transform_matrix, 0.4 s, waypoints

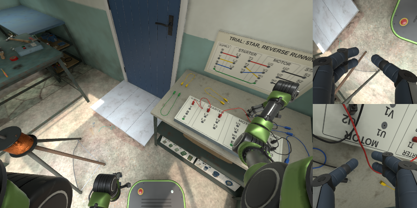R 521 -614 888, 5 29 -96, 16 94 29, 24, tips 0 -21 145, 12 20 147, -12 20 147. L 190 219 695, 43 7 -90, -88 -16 -44, 22, tips 0 20 145, 12 -19 146, -12 -19 146. Base. Head 0 53. Camera 106 -2 1551, 60 0 -80, 0 -100 0
right matrix: -0.986 0.157 0.053 0.521 0.166 0.942 0.290 -0.614 -0.004 0.295 -0.956 0.888; gripper: 0.024; thumb: 0.000 -0.021 0.145; index: 0.012 0.020 0.147; middle: -0.012 0.020 0.147
left matrix: 0.177 -0.883 0.434 0.190 -0.984 -0.161 0.072 0.219 0.007 -0.440 -0.898 0.695; gripper: 0.022; thumb: 0.000 0.020 0.145; index: 0.012 -0.019 0.146; middle: -0.012 -0.019 0.146
base: 0.000 0.000 0.000
head: 0.000 0.921

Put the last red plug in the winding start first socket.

right matrix: -0.986 0.158 0.052 0.523 0.166 0.942 0.291 -0.600 -0.003 0.296 -0.955 0.844
left matrix: 0.176 -0.883 0.435 0.190 -0.984 -0.161 0.072 0.219 0.006 -0.441 -0.898 0.695; index: 0.012 -0.019 0.147
